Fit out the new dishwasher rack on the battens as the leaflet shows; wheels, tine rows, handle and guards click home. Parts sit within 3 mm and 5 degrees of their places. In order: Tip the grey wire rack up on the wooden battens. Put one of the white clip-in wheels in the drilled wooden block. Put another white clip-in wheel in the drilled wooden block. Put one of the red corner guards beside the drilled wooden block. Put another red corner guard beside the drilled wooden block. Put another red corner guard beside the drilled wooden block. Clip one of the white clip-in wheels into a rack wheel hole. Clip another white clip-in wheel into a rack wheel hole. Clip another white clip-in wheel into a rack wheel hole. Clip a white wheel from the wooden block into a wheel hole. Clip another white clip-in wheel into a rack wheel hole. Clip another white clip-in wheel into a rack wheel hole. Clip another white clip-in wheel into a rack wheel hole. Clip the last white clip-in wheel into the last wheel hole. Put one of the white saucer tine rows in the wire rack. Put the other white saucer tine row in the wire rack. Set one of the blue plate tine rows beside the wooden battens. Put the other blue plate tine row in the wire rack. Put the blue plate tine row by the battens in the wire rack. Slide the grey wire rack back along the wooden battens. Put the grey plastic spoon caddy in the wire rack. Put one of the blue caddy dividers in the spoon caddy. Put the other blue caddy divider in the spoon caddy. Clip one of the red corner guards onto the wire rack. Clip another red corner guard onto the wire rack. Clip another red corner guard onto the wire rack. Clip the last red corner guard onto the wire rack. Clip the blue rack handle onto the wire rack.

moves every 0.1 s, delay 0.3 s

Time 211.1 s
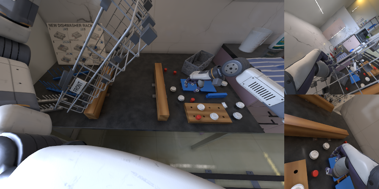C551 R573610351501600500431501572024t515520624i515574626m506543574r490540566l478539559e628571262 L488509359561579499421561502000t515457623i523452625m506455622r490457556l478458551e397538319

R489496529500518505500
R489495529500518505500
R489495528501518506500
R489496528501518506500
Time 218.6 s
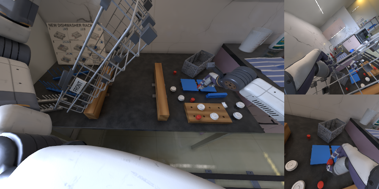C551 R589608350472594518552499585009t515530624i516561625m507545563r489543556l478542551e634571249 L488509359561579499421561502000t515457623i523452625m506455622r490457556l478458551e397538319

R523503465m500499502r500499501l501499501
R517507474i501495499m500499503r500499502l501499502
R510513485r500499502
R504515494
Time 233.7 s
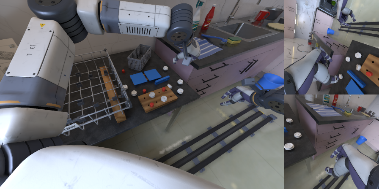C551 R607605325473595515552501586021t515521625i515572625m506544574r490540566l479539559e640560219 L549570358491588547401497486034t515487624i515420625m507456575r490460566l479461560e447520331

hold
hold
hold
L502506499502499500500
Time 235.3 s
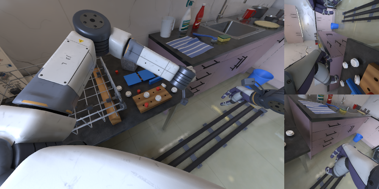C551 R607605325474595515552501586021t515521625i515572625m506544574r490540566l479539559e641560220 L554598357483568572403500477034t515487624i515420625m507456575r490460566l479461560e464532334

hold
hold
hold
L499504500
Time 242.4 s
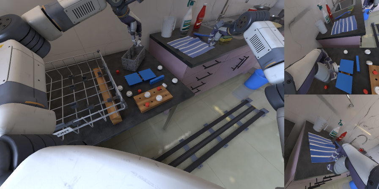C551 R605571408500595531502469595005t515533624i515561625m506543574r490540566l478539560e603552291 L493560390513598488457494410017t515476624i515433625m507455563r490457556l478458551e409532325

B464546559
B463550562
B464553564
B468555564
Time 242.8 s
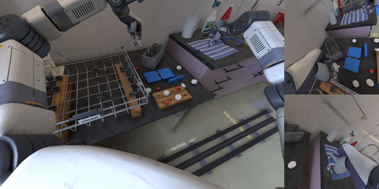C551 R605570408500595531502469595005t515533624i515561625m506543574r490540566l478539560e605552291 L493560390513598488457494410017t515476624i515433625m507455563r490457556l478458551e411532327

L499500500499500500500 B474552560
B478547553
B483539544
L505499498 B489531534
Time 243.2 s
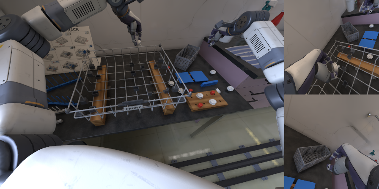C551 R605570408500595531502469595005t515533624i515561625m506543574r490540566l478539560e605552291 L494560390514598488457495410017t515476624i515433625m507455563r490457556l478458551e411532327

B494521523
B497510511
hold
hold
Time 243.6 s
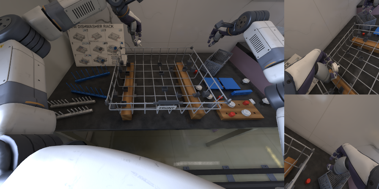C551 R605570408501595531502469595005t515533624i515561625m506543574r490540566l478539560e604552292 L494560390514598487457494410017t515476624i515433625m507455563r490457556l478458551e410532326

hold
hold
hold
hold
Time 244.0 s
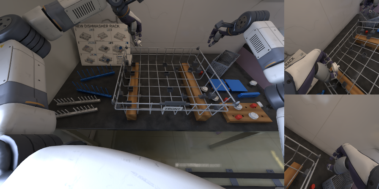C551 R605570408500595531503469595005t515533624i515561625m506543574r490540566l478539560e605552291 L494560390513598487457494410017t515476624i515433625m507455563r490457556l478458551e411532327

hold
R499506501 L494500503499498499500
R496512503500499500500 L484500509497496498500
R493520504 L470501515494494496500
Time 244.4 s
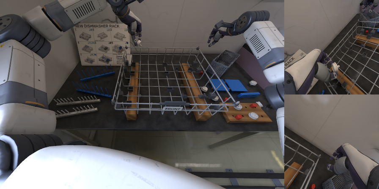C551 R605570408500595531502469595005t515533624i515561625m506543574r490540566l478539560e605552291 L494560390514598487457494410017t515476624i515433625m507455563r490457556l478458551e412532327

R493525503 L461501520492492494500
R495526502 L455500523491490493500
R497523501 L454501524490489492500e493504498
R498517500 L456507523490489492500e495506499
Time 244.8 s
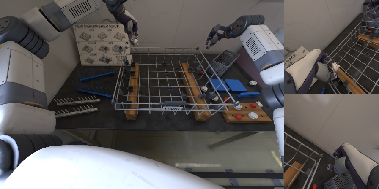C551 R603575409500595531502469595005t515533624i515561625m506543574r490540566l478539560e604554291 L487560393517597483462491408017t515476624i515433625m507455563r490457556l478458551e409534326

R499512499 L460514520490490493500e498508501
L470528515490490493500e496513499
L479540511490489493500
L484547509490489492500
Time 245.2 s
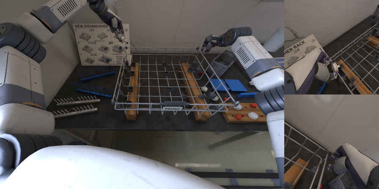C551 R602585410500595531501469595005t515533624i515561625m506543574r490540566l478539560e604560291 L468561403532591473475481405017t515476624i515433625m507455563r490457556l478458551e405537325

R500500501 L486551507489489492500
L487553507489489492500
L488553507490490492500
L491548506491491493500e506520504
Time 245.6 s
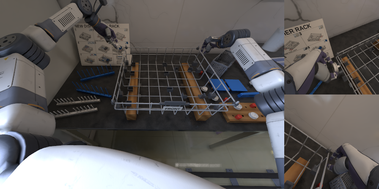C551 R602586410500595531502469595005t515533624i515561625m506543574r490540566l478539560e605560290 L458576408546582466487468406017t515476624i515433625m507455563r490457556l478458551e404544325

L495540504492492494500
L501527503495494496500
L507516501497497498500
L508506501
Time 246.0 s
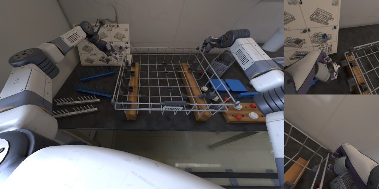C551 R602586410500595531502469595005t515533624i515561625m506543574r490540566l478539560e605560291 L453598410561570462496455411017t515476624i515433625m507455563r490457556l478458551e405554326

L507501500500499500500
L504499500
hold
hold
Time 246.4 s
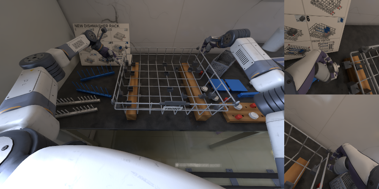C551 R602586410500595531502469595005t515533624i515561625m506543574r490540566l478539560e604560291 L455606411566565462499450413017t515476624i515433625m507455563r490457556l478458551e408558327

L500500500
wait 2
R499500499 L501500500500501501500
R497500499 L503500500500502501500
R495500500 L505500500500504501500
R494500500 L506501500500504501500
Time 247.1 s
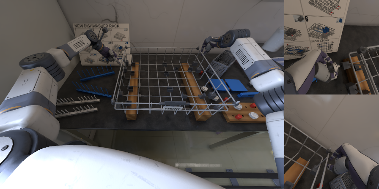C551 R602586410500595531502469595005t515533624i515561625m506543574r490540566l478539560e604560291 L456606411566565462500450413017t515476624i515433625m507455563r490457556l478458551e408558327

R495500500 L507501500
R497501500 L507500499
R498500500 L508500499
L507500500
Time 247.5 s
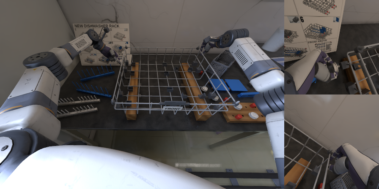C551 R600586410500595531502469595005t515533624i515561625m506543574r490540566l478539560e605560290 L458606411563566459496450413017t515476624i515433625m507455563r490457556l478458551e410558328

L507500500
L505500500
L503500500
hold
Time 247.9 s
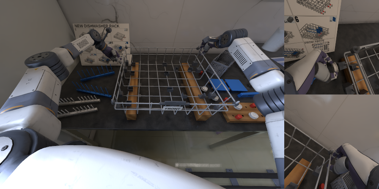C551 R599586410500595531502469595005t515533624i515561625m506543574r490540566l478539560e604561291 L461606411563566459496450413017t515476624i515433625m507455563r490457556l478458551e411558329

hold
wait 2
R500500499
hold
R501501499
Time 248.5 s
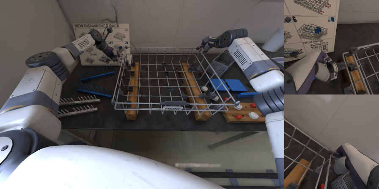C551 R599586410500595531502469595005t515532624i515561625m506543574r490540566l478539560e605560291 L462606411563566459496450413017t514476624i515433625m507455563r490457556l478458551e412558329

hold
Rt501500500
Lt503485496i501513497
L501500499t502492499i501506499
L501499498t500501500i501500500
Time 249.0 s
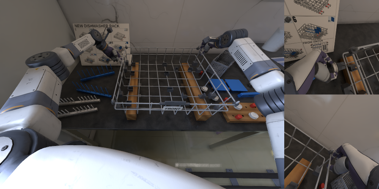C551 R599586409500595531501469595005t515532624i515561625m506543574r490540566l478539560e605561290 L462606411563566459496450413017t514476624i515433625m507455563r490457556l478458551e412558329

Lt500503500i501498500
Lt500505500i500497500
Lt500506500i500494500m500501503r500501502l500501501
Li500494500m500501507r501504504l500500503
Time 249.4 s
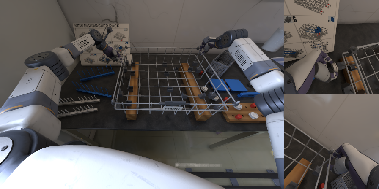C551 R599586409500595531502469595005t515532624i515561625m506543574r490540566l478539560e605561290 L462606411563566459496450413019t514477624i515431626m507455563r490457556l478458551e411558329

L499500500t501502500m500502507r500501505l500501504
Li500499500m499501507r500501503l501503504
L498500500m499500505r500499504l501502505
L496500500
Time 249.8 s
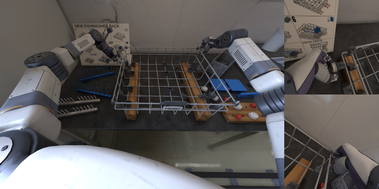C551 R599586409500595531502469595005t515532624i515561625m506543574r490540566l478539560e605561290 L462606411563566459496450413027t514483624i515424626m507456568r490459559l478459553e411558329

L493499499r500499503
L490498498r500500502l500500502
L491497494m500500501
L495495490r500501501
